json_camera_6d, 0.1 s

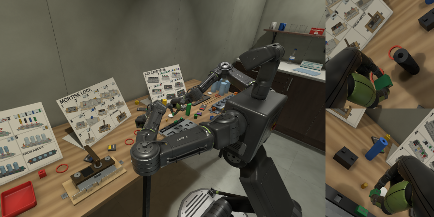R 73 26 1181, -18 80 57, -74 -49 45, 2, tips 15 34 124, 16 57 125, 7 45 63, -10 43 56, -22 42 51. L -96 124 975, -6 86 51, 70 40 -60, 9, tips 15 -30 124, 15 -63 125, 6 -45 63, -10 -43 56, -22 -42 51. Base. Camera 703, 7 -86 -50
{"right": {"position": [0.073, 0.026, 1.181], "rotation": [-0.645, 0.345, -0.682, -0.744, -0.490, 0.455], "gripper": 0.002, "thumb": [0.015, 0.034, 0.124], "index": [0.016, 0.057, 0.125], "middle": [0.007, 0.045, 0.063], "ring": [-0.010, 0.043, 0.056], "little": [-0.022, 0.042, 0.051]}, "left": {"position": [-0.096, 0.124, 0.975], "rotation": [0.717, -0.316, 0.622, 0.695, 0.398, -0.598], "gripper": 0.009, "thumb": [0.015, -0.030, 0.124], "index": [0.015, -0.063, 0.125], "middle": [0.006, -0.045, 0.063], "ring": [-0.010, -0.043, 0.056], "little": [-0.022, -0.042, 0.051]}, "base": [0.000, 0.000, 0.000]}

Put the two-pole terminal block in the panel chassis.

{"right": {"position": [0.056, 0.057, 1.155], "rotation": [-0.693, 0.322, -0.645, -0.692, -0.546, 0.472], "gripper": 0.000, "thumb": [0.017, 0.054, 0.116], "index": [0.020, 0.036, 0.117], "middle": [0.007, 0.045, 0.063], "ring": [-0.010, 0.043, 0.055], "little": [-0.021, 0.041, 0.051]}, "left": {"position": [-0.120, 0.123, 0.972], "rotation": [0.716, -0.314, 0.624, 0.696, 0.400, -0.596], "gripper": 0.000, "thumb": [0.017, -0.049, 0.117], "index": [0.019, -0.044, 0.118], "middle": [0.006, -0.045, 0.063], "ring": [-0.010, -0.043, 0.055], "little": [-0.021, -0.041, 0.051]}, "base": [0.000, 0.000, 0.000]}
